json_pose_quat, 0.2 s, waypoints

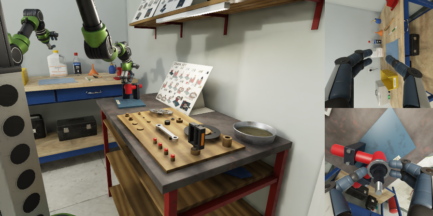R 669 -95 982, 0 0 -100, -100 -1 0, 42, tips 0 -32 129, 12 27 130, -12 28 130. L 610 413 1241, 90 33 -30, -29 -10 -95, 30, tips 0 24 145, 12 -23 146, -12 -23 146. Base. Camera -504 -705 1223, 91 29 -30, 31 -95 1
{"right": {"position": [0.669, -0.095, 0.982], "rotation": [0.000, -0.709, 0.705, -0.002], "gripper": 0.042, "thumb": [0.000, -0.032, 0.129], "index": [0.012, 0.027, 0.130], "middle": [-0.012, 0.028, 0.130]}, "left": {"position": [0.610, 0.413, 1.241], "rotation": [0.484, -0.660, 0.465, -0.337], "gripper": 0.030, "thumb": [0.000, 0.024, 0.145], "index": [0.012, -0.023, 0.146], "middle": [-0.012, -0.023, 0.146]}, "base": [0.000, 0.000, 0.000]}

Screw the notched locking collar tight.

{"right": {"position": [0.668, -0.095, 0.981], "rotation": [-0.001, -0.590, 0.807, -0.002], "gripper": 0.024, "thumb": [0.000, -0.021, 0.124], "index": [0.012, 0.022, 0.128], "middle": [-0.012, 0.021, 0.128]}}
